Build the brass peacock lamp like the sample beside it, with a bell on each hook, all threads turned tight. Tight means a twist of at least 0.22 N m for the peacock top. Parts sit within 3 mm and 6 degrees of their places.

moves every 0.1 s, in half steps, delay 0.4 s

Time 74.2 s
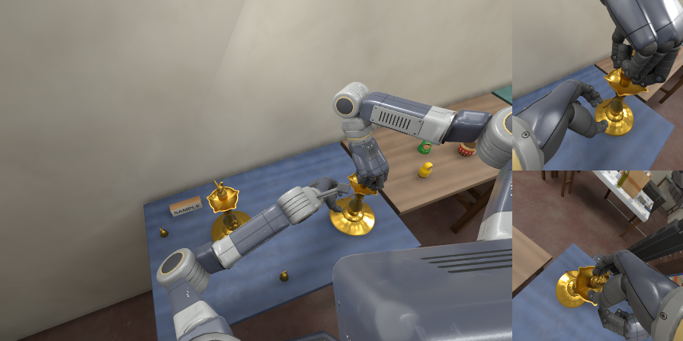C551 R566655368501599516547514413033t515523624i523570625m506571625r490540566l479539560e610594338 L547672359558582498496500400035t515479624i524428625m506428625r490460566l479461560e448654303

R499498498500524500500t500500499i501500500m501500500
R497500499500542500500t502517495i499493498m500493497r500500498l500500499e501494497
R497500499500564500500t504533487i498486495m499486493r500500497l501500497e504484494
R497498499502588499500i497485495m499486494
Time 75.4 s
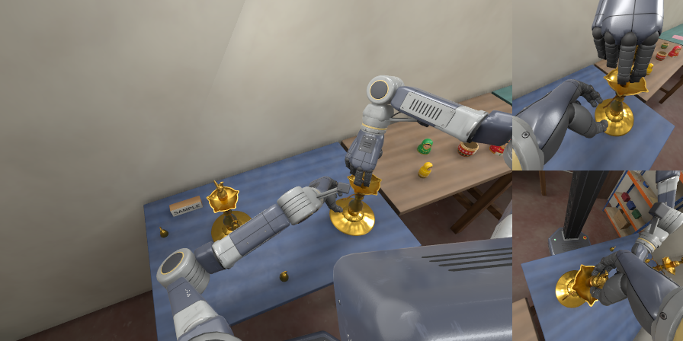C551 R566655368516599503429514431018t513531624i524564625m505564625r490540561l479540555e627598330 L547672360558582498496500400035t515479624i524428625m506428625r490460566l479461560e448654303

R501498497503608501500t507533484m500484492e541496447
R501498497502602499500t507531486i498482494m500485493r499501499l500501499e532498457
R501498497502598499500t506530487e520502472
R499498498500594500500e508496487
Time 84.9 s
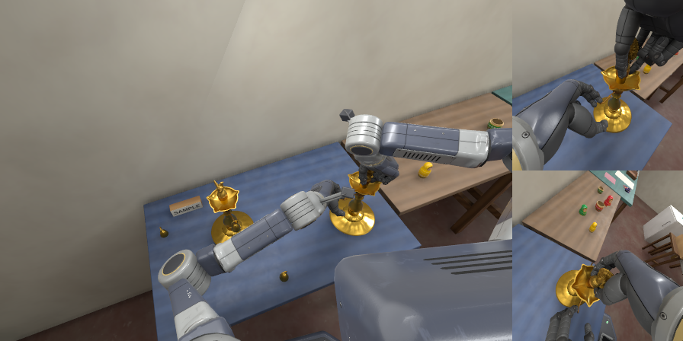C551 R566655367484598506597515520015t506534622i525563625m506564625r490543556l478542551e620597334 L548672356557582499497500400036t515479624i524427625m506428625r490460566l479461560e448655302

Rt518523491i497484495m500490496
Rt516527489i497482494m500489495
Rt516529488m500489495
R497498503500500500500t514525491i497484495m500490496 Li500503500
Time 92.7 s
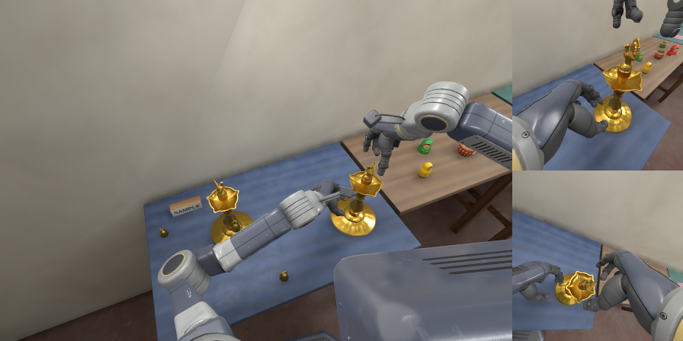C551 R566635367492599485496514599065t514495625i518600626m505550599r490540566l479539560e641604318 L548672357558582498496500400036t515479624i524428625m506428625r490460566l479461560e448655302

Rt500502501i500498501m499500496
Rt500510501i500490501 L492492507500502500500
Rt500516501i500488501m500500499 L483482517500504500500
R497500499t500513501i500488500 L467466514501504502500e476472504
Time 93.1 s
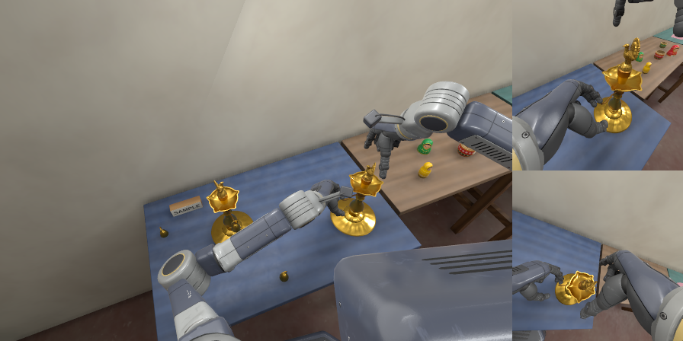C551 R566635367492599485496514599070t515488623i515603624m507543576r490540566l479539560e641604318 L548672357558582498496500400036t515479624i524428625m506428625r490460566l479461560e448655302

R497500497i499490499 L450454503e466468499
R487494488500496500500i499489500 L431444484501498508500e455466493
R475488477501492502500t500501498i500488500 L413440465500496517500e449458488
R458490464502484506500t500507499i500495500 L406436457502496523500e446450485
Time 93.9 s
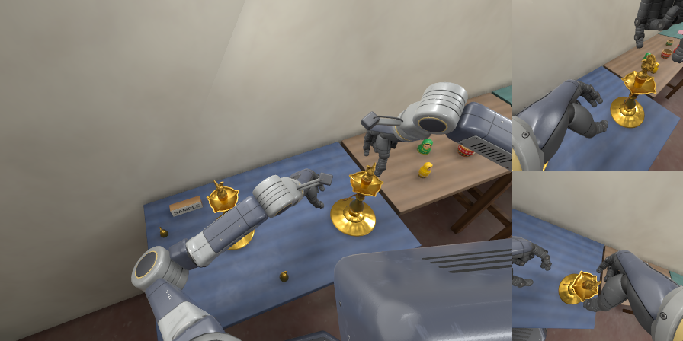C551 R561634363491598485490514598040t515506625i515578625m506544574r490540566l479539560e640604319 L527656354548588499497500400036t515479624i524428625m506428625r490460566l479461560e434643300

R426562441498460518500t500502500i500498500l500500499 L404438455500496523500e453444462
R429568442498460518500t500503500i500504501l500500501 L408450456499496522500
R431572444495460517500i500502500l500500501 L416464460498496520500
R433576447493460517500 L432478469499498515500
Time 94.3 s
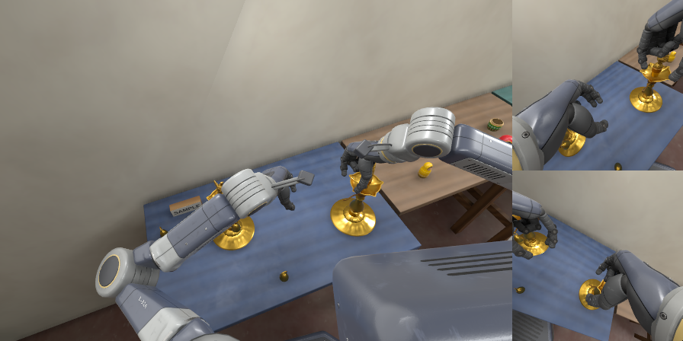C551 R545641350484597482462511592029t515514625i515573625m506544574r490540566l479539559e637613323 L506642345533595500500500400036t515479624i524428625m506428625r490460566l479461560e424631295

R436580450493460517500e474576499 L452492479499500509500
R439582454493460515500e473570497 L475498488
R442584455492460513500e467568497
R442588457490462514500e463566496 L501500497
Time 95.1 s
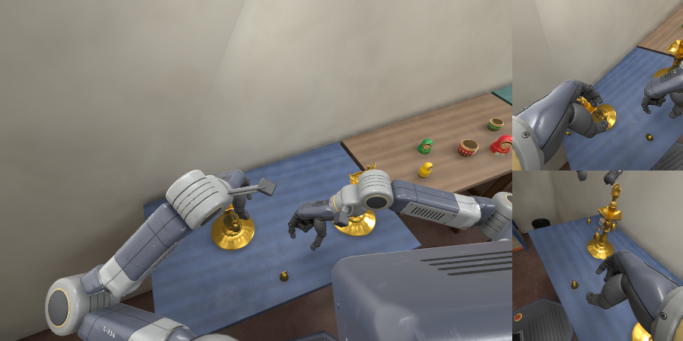C551 R516676328479589460415504552028t515517625i515576625m506544574r490540566l479539560e626645324 L485634335518598500503500400036t515479624i524428625m506428625r490460566l479461560e414625283

R481538483497490503500
R490520491
hold
hold
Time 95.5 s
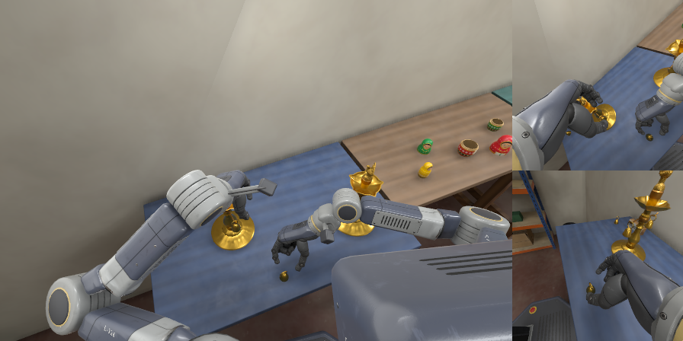C551 R507691320484585450405501532028t515517625i515576625m506544574r490540566l479539560e616656323 L485634335518598500503499400036t515479624i524428625m506428625r490460566l479461560e414625283

hold
hold
hold
R503498501
hold
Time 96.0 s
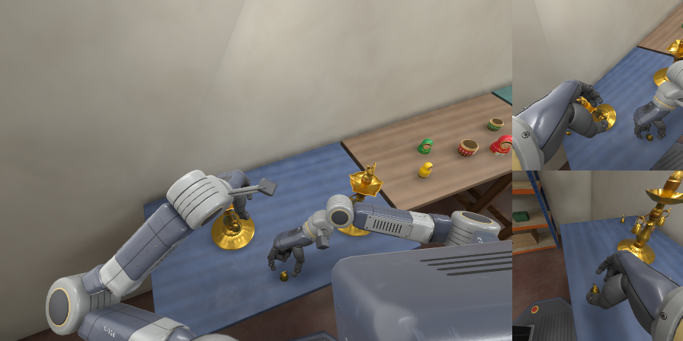C551 R506694319484585449405500531028t515517625i515576625m506544574r490540566l479539560e615657323 L485634335518598500503499400036t515479624i524428625m506428625r490460566l479461560e414625283

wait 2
Li500499500
Lt500506501i499492502m500507496
Lt500517502i496480502m499519482
Lt500527500i494474500m499527464
Lt500527498i493476497m500520458
Lm501509472
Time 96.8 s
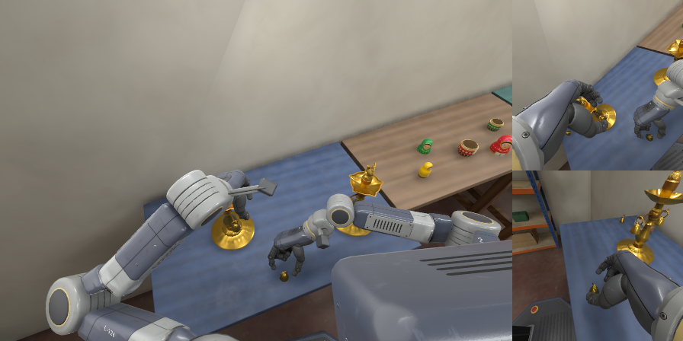C551 R506694320484585449405500531028t515517625i515576625m506544574r490540566l479539560e615657323 L485634335518598500503499400037t515480624i524426626m506429625r490460566l479461560e414625283

Lm501501485
Li499498499m501500494
hold
R507494495 L495500493t500489501i499506501
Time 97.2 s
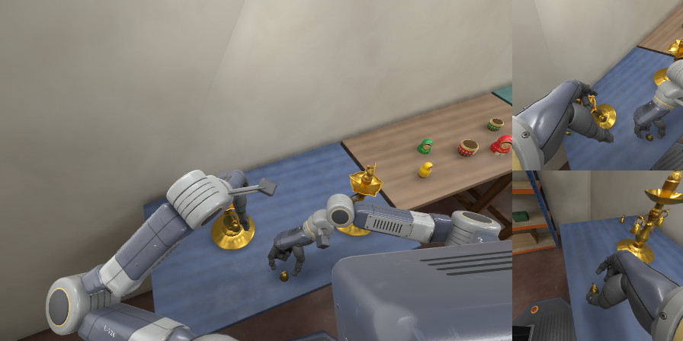C551 R506694320484585449405500531028t515517625i515576625m506544574r490540566l479539560e615657323 L485634335518598500503499400068t515510624i516396625m505456581r490460566l479461560e414625283

R518480491e518488498 L483502483499498498500t500483501i499512501
R533462486502504499500e534478494 L466512476501498496500t500485501i500511500
R553444483506506498500 L441528478502498493500t500487500i500507499
R573432485508508497500 L421546485501498491500t500486500i500508499e490578398
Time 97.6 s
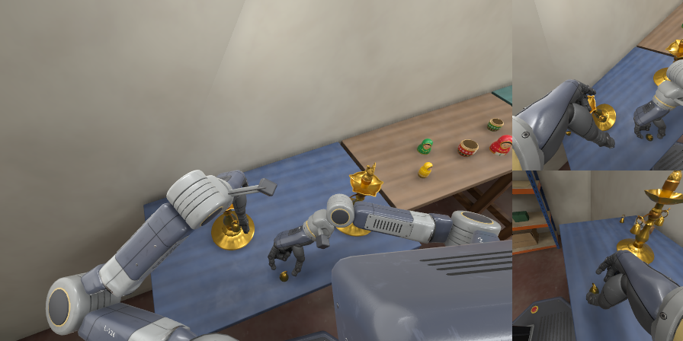C551 R506693320484585449405500531028t515517625i515576625m506544574r490540566l479539560e616657322 L484634335518598500503499400067t515509623i515399625m506456575r490460566l479461560e414625282

R591428493509510497500 L411558500500496489500t500493500i500511500
R602432500509512495500 L408566511500496487500t500495500i500512500
R607438509509512495500e579458430 L407570520500496487500t500497500i500505500
R610444518509510495500e572460422 L409570525500496489500i500504500
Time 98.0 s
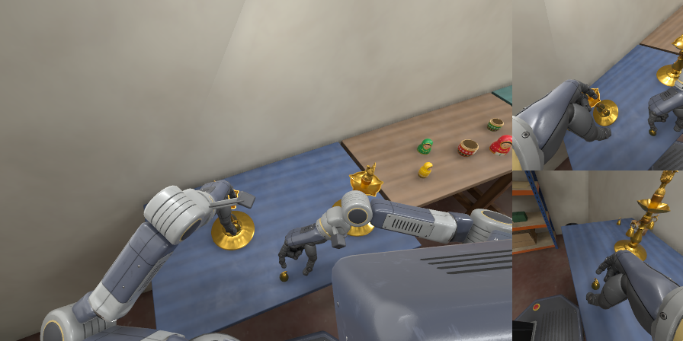C551 R517682317482587453406500535028t515517625i515576625m506544574r490540566l479539560e627651319 L472640331523597501504500400041t515490624i515411625m506456575r490460566l479461560e411637266

R610448525507510495500e561466415 L410570527502496489500
R612454529507510495500e547474411 L411570529502496489500t501494499i501509499m500500499r500500499l500500499
R612460535509510495500e535476418 L411570531500496489500t500499500i500501500r499500500l501500500
R612464541509510495500e525480427 L413570535500496489500l501500500
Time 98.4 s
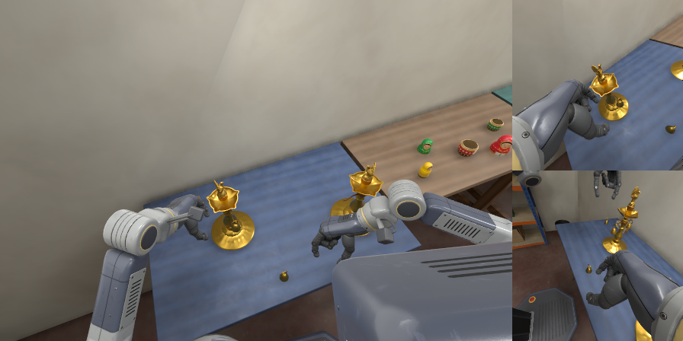C551 R543668320481591463411500545028t515517625i515576625m506544574r490540566l479539560e644643303 L450657336534594502508499400029t515484624i515422625m506456575r490460566l479461560e417654250

R611468546509510495500e517482441 L414570539502496489500l500500501
R613474549508510493500e513484453 L415568541503496490500
R612480552508512493500e509484465 L417568542502496489500
R610484555508512493500e507486476 L420566543502496489500
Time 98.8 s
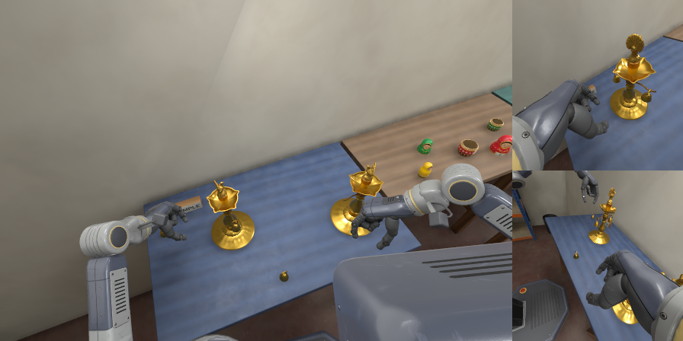C551 R567659329482594470415500552028t515517625i515576625m506544574r490540566l479539560e653638284 L431672343543590503510499401026t515482624i515425625m506456574r490460566l479461559e422660247

R607490558508510493500e505486490 L428560542503496490500
R604494561508510493500e504486501 L441548538502498495500
R602502566508512493500e503488509 L459532527501498497500
R597508565508512493500e502486518 L476516517
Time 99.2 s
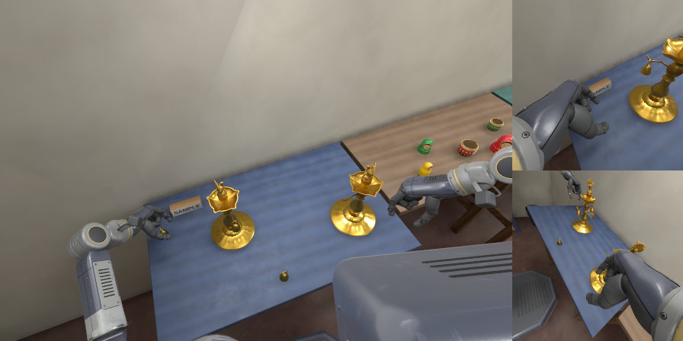C551 R591655341484596478420500559028t515517625i515576625m506544574r490540566l479539560e655635276 L413687353551586506513499401027t515483624i515424625m506456574r490460566l478461560e421660254

R586512563506510494500 L489506506
R570514556504508494500 L498498501
R548512540503504497500
R529508524503502497500
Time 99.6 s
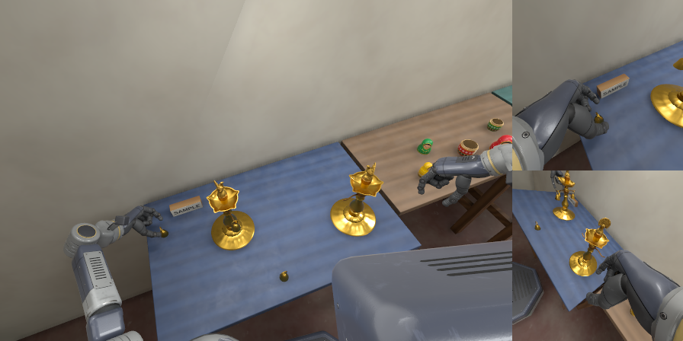C551 R612656356486598484425500566028t515517625i515576625m506544574r490540566l479539560e656632277 L405694358553585506514499401027t515483624i515424625m506456574r490460566l478461560e420656263

R512504509
hold
R499498498
hold
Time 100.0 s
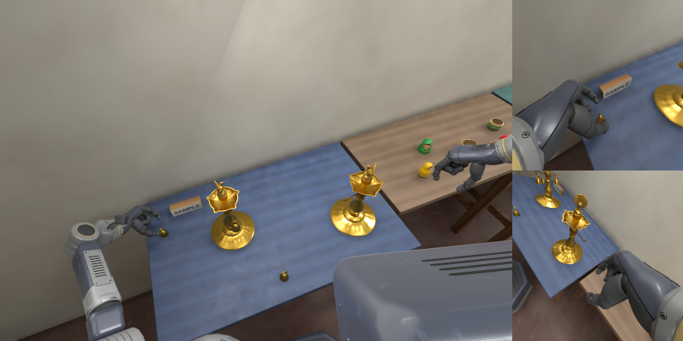C551 R622659364488598486427501568028t515517625i515576625m506544574r490540566l479539560e655632282 L405694358552585507514499401027t515483624i515424625m506456574r490460566l478461560e420656263

R494498494
R481498481501496502500
R465496466499492503500e502502482
R442494448498486501500e503500478
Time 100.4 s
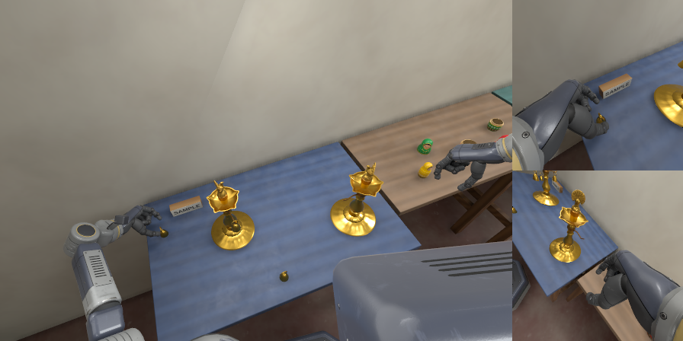C551 R622659364489598487427501568028t515517625i515576625m506544574r490540566l479539560e655632282 L405694358552585507514499401027t515483624i515424625m506456574r490460566l478461560e420656263

R422496436498482501500e499512479
R410500430497478503500e496516489
R401502431495474504500e497514497
R398504434495474504500e495512510
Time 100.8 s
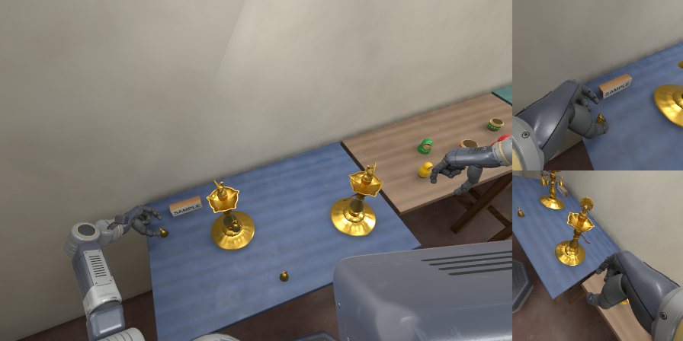C551 R614658357489598486423501564028t515517625i515576625m506544574r490540566l479539560e655632279 L405694358552585507514499401027t515483624i515424625m506456574r490460566l478461560e420656263

R395508437495474504500e495512521
R394512440495474504500e492512532
R393514442495474504500e489512546
R392518447494474502500e485512560
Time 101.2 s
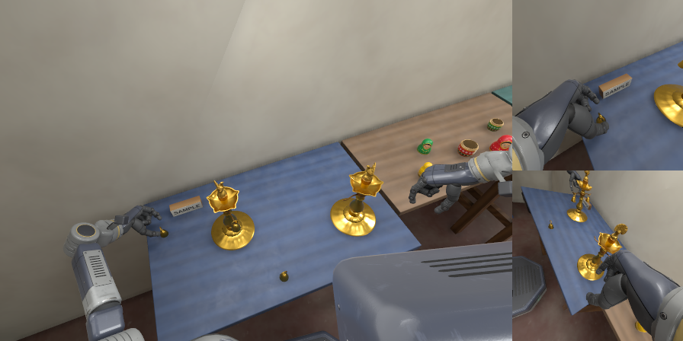C551 R593659343490598481413501549028t515517625i515576625m506544574r490540566l479539560e655635277 L405694358552585507514499401027t515483624i515424625m506456574r490460566l478461560e420656263

R392522451496474501500e478510576
R389524456497476503500e467512586
R389528461495476504500e455512596
R389534463494474502500e441512603
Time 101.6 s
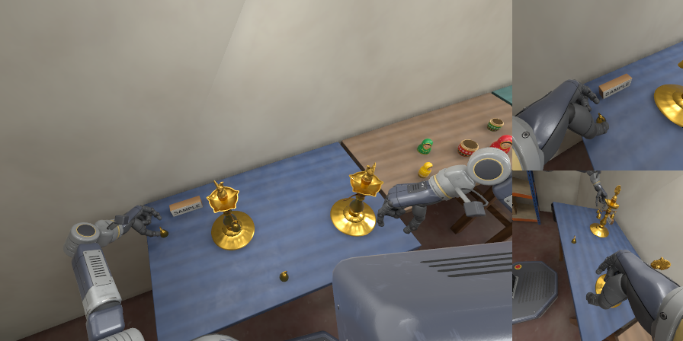C551 R570662330493597475405501530028t515517625i515576625m506544574r490540566l479539560e652638287 L405694358552585507514499401027t515483624i515424625m506456574r490460566l478461560e420656263

R389538469496474501500e426514604
R390544475496476501500
R392550481496476501500
R393558491496476501500
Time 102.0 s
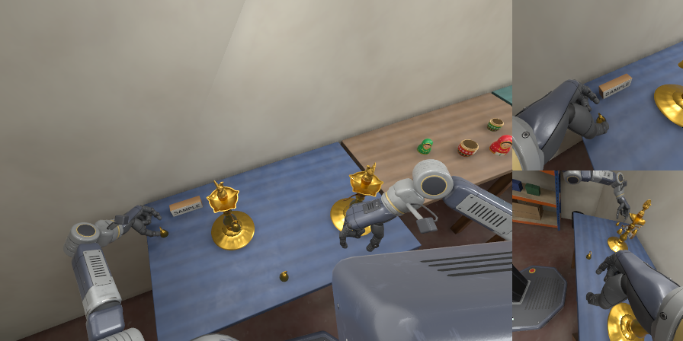C551 R543670320498595470400501508028t515517625i515576625m506544574r490540566l479539560e643640308 L405694358552585507514499401027t515483624i515424625m506456574r490460566l478461560e420656263

R400564499496476501500e395524558
R414566509498480501500e406520541
R435560514499484503500e424520525
R457546515501492502500
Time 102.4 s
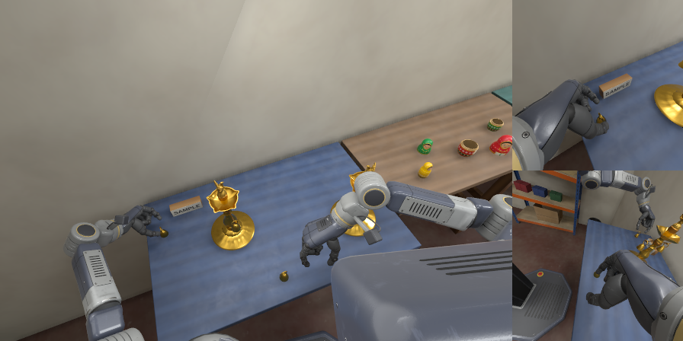C551 R522679316503594467400501492028t515517625i515576625m506544574r490540566l479539560e621645327 L405694358552585507514499401027t515483624i515424625m506456574r490460566l478461560e420656263

R477530512501496502500
R492512507
hold
hold
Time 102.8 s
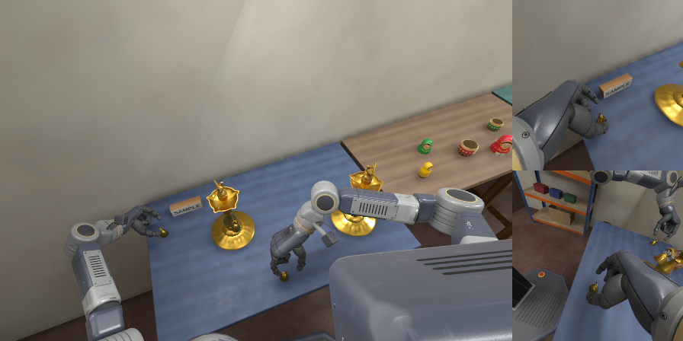C551 R507692318508594466402501479028t515517625i515576625m506544574r490540566l479539560e605649333 L405694358552585507514499401027t515483624i515424625m506456574r490460566l478461560e420656263

hold
R502514499 L501512497502500499500
R502528499502500499500 L503526497502502499500
R504540499 L503538497
R504544499 L502542499
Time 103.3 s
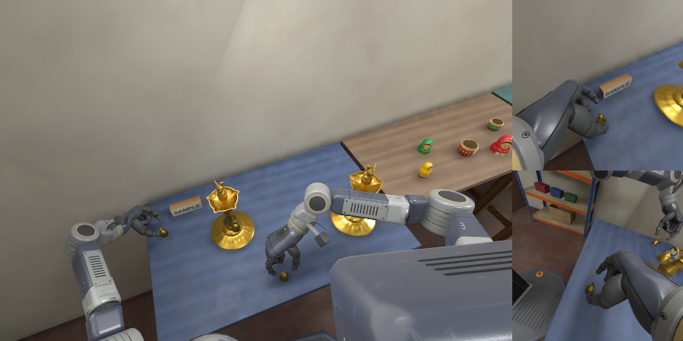C551 R505694319507594466402500479028t515517625i515576625m506544574r490540566l479539560e603649333 L405694358552585507514499401027t515483624i515424625m506456574r490460566l478461560e420656263

R502538499 L504536499
R502528499 L503524497
R504514499 L501512497
R504504499
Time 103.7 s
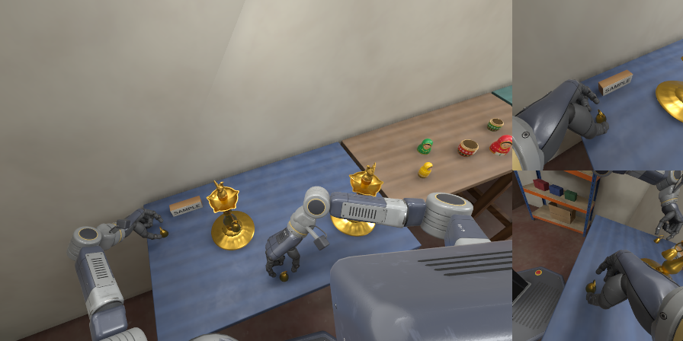C551 R506700319508594467402500479028t515517625i515576625m506544574r490540566l479539560e603653331 L405701358553585507513500401027t515483624i515424625m506456574r490460566l478461560e422659264

hold
hold
hold
hold
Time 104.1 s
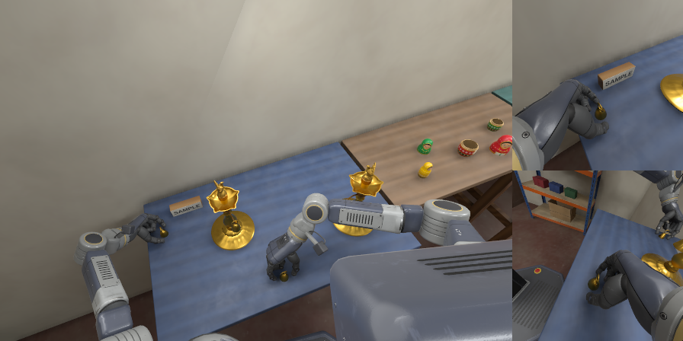C551 R506706320508594467402500479028t515517625i515576625m506544574r490540566l479539560e603655330 L405706358553585507513500401027t515483624i515424625m506456574r490460566l478461560e423659265

L504496499
hold
L504496499
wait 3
Rt500509500i500492500 Lt500491500i500508500
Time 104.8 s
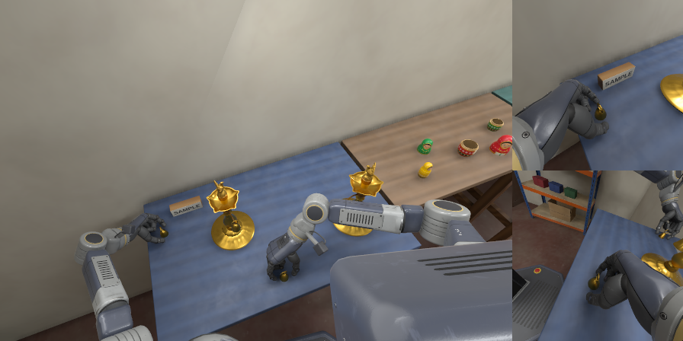C551 R506706320508594467402500479028t515517625i515576625m506544574r490540566l479539560e603655330 L405705358553585507513500401027t515483624i515424625m506456574r490460566l478461560e423660265

Rt500512500i500488500 Lt500487500i500512500
Rt500512500i500488500 Lt500488500i500512500
Rt500512500i501488500 Lt500489500i501511500m500500501
Rt500504499i500496499l500500499 Lt500497499i500505499m499500500r500500499l501500499
Rt500507497i501493497m500500497r500501498l500500498 Lt501494498i501508498m500500498r500500497l501500498
Rt501511496i502490496r500500497l501500497 Lt501490496i502511496m500500497l501500497
Rm500500497r500500497 Lm500500497r500500497
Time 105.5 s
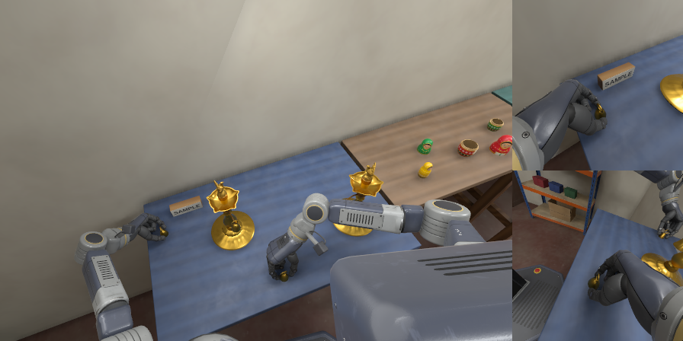C551 R506706320508594467402500479011t515529625i515565626m506544574r490540566l479539560e603655330 L405705358553585507513500401010t515471625i515435626m507456574r490460566l478461560e423660265

R504488499m500500497r500500497l501501497e502490506 L503488497t501488497i502511497m500500497r500500497l501500497
R506468498501502502500i501490497m500500497r500500497e507482508 L505470496i501511497m500500497r500500497
R524450496501508502500m500500497r500500497l500500498 L512450481m500500497r500500497l500500498
R553436494500518500500m500500497r500500497l500500498 L530434458m500500497r500499497l500500498e496508446
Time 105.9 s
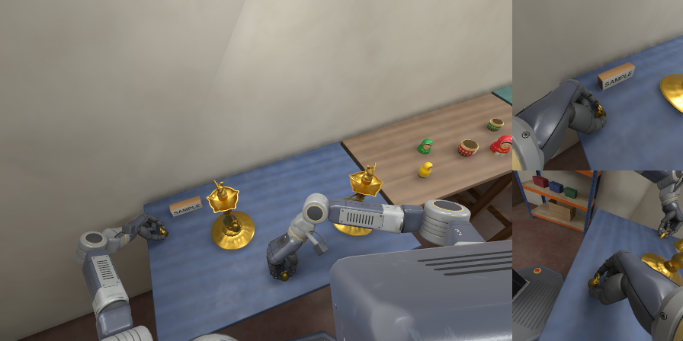C551 R506706320508594467402500479008t515530624i516563625m507544571r490540563l479539557e603655330 L405705358553585507513500401008t515470624i516438625m506456571r490460563l479461557e423660265

R580426497500528500500 L548426439e503518429
R592418502500536500500m500500497r500501497l500501498 L565422431m500500497r500499497l500499498e511522428
R597418510500540500500 L576426433e520524436
R596418519498542501500m500500497l500501498 L586434438m500500497r500499498l500499498e524524447
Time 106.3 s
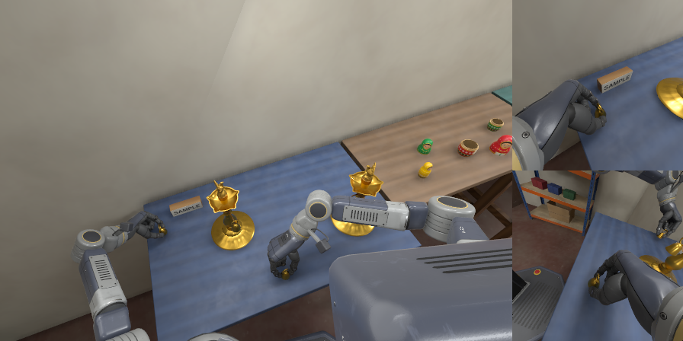C551 R511696319505594467401500485008t515530624i516563625m507544568r490540560l479540554e610651329 L408696354553585507513500401008t515470624i515438626m506456568r490460560l479461555e422660258

R594420526497542499500 L595442445e527524457
R593422531499542498500m500501498r499501499l500501499 L602448452e530524466
R595424535499542498500 L608454458499500498500m500499499r500499499l500499499e531524474
R594426539498542501500 L612460463e530524483
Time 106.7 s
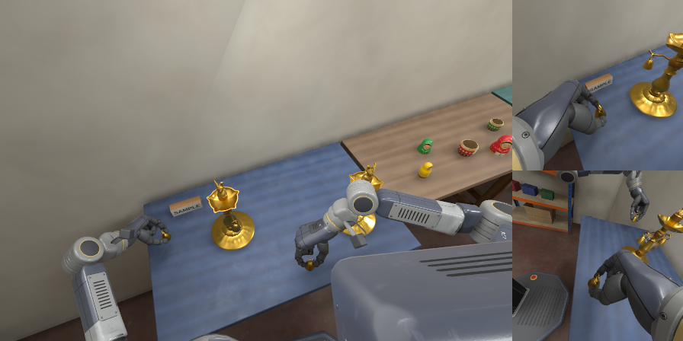C551 R531678322494594467401499515008t515530624i516563625m507544565r490541557l478541552e633645317 L424681340552585508514501401008t515470624i515438626m507456565r490459557l478460552e427666243

R594428545498542501500t502511497r500502499 L616466468e527522493
R594432552500542500500 L619472475e524520502
R593440559499542498500 L621478483e520518514
R592448563499542498500 L622482487e515514524
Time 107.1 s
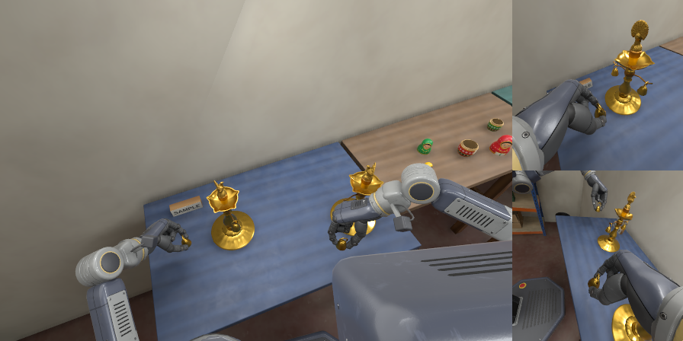C551 R548664328486594470409500542009t515530624i516563625m507545563r490542556l478542551e648637299 L444672331552585508514500401008t515470624i515438626m507456563r490458556l478459551e434671237

R592460569500542500500 L623486493e509510537
R589476577500542500500 L623490499e503508552
R580502584500542500500 L621496506e501504570
R567534589500542500500 L621500513500498500500e501502589
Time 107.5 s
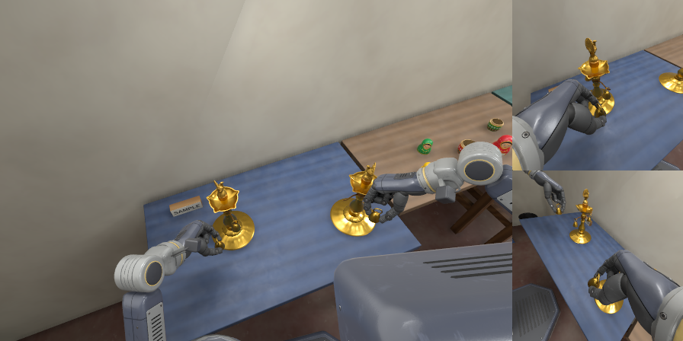C551 R571648342476594476430500572009t516530624i516563625m507545563r490543556l478542551e654631287 L473666327553585507514500401008t515470624i515438626m507455563r490458556l478459551e438675239

R546564581500542500500 L619504520e511496604
R523588570500542500500 L617506527e522492611
R505600556501538497500 L616510534e533486613
R491600539501532497500 L613514543e543482606
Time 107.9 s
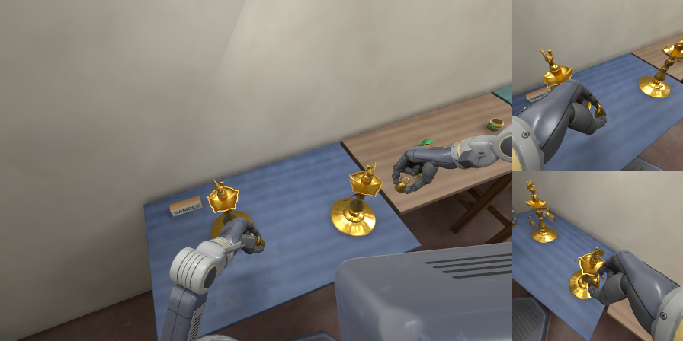C551 R587647358469594484453500588009t516530624i516563625m507545563r490543556l478542551e655629284 L496665328552585507514500401008t515470624i515438626m507455563r490458556l478459551e439676255

R478578522502522499500 L605520557e550480593
R468544505502510499500 L593524571e549478580
R470518494 L577526579501498497500e545476567
R483504493502500499500 L558524581e536476553
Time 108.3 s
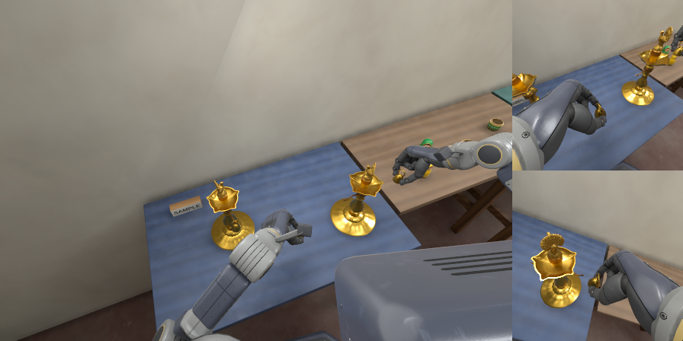C551 R592666374466594492481501598009t516530624i516563625m507545563r490543556l478542551e653636286 L522667335552585507514500401008t515470624i515438626m507455563r490458556l478459551e446673279

L543520570
L533510546
L521502524
hold
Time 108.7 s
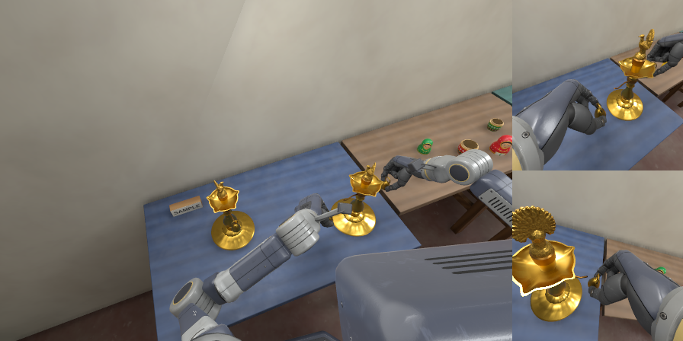C551 R587675375466594495488500599009t516530624i516563625m507545563r490543556l478542551e652640287 L543673353552585508515500401008t515470624i515438626m507455563r490458556l478459551e456667295

hold
R497498497
L497500499
hold
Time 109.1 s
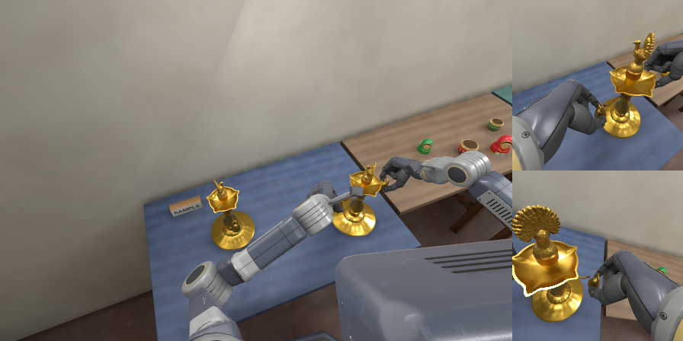C551 R587675375466594496488500599009t516530624i516563625m507545563r490543556l478542551e652640287 L548674359553585508515500401008t515470624i515438626m507455563r490458556l478459551e460665299

hold
R497498497 L497502497
L495502498
hold
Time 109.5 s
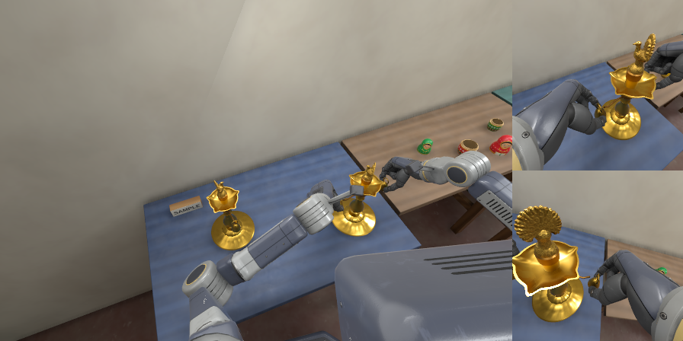C551 R586675375466594496488500599009t516530624i516563625m507545563r490543556l478542551e652640287 L548674360553585508515500401008t515470624i515438626m507455563r490458556l478459551e460665299

hold
hold
R489502498499498498500 L508502497503498501500
R479506495499496498500 L516504498
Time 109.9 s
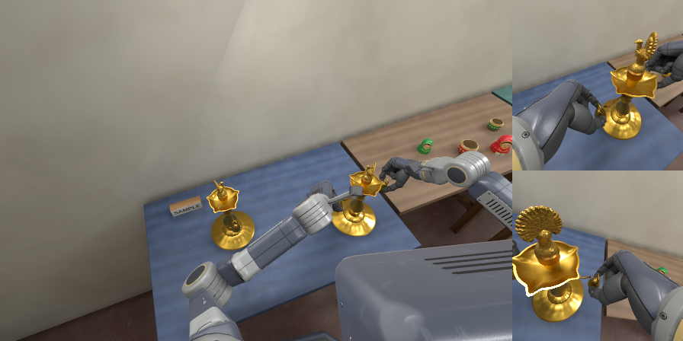C551 R586675375466594496488500599009t516530624i516563625m507545563r490543556l478542551e651640287 L548675360553585508515500401008t515470624i515438626m507455563r490458556l478459551e459665299

R476506492499496498500 L520506502503498501500
R478506491499496496500 L517506505503498501500
R480508490 L512508504
R485510493 L510510503
R492510494 L504510501
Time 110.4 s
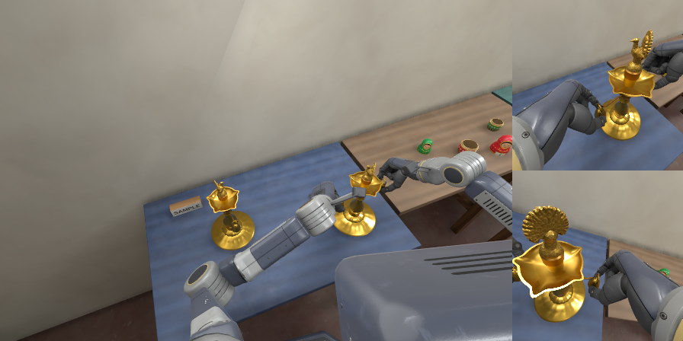C551 R583677374467594494486501599009t516530624i516563625m507545563r490543556l478542551e651640289 L551676360552585510516501401008t515470624i515438626m507455563r490458556l478459551e462665300

R494510496 L501510497
R497506497
hold
hold
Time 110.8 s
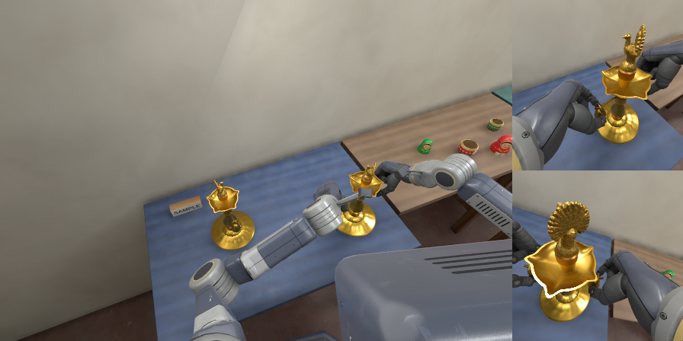C551 R580679373468595493485502599009t516530624i516563625m507545563r490543556l478542551e650641290 L553678361551585511517502401008t515470624i515438626m507455563r490458556l478459551e464665300

Rt500508498i501493498 Lt501492498i501509497
Rt500503499i500497499 Lt500497499i500503499
Rt500499500i500501500 Lt500501500i500499500
Rt500498500i500502500 Lt500502500i500498500
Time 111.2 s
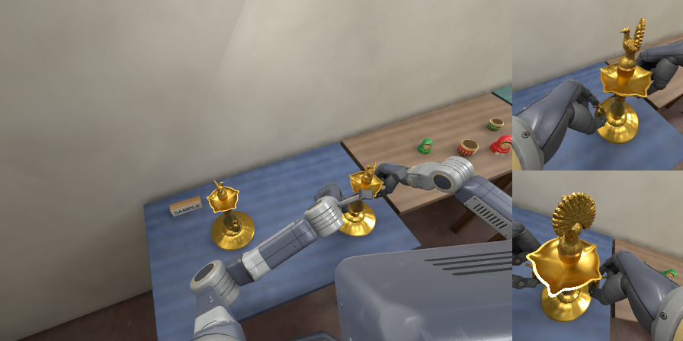C551 R580680373468595494485501599009t516530624i516563625m507545563r490543556l478542551e650642290 L553679361552585511517502401008t515470624i515438626m507455563r490458556l478459551e464666300

Rt500497500i500503500 Lt500503500i500497500
Rt500496500i500504500 Lt500504500i500496500
Rt500489500i500510500m500499505r500498504l501498502 Lt500511500i500488500m500502503r500500503l501501504
Rt499491500m500499506l500499503 Li500490500m500502507r500501504l500501503
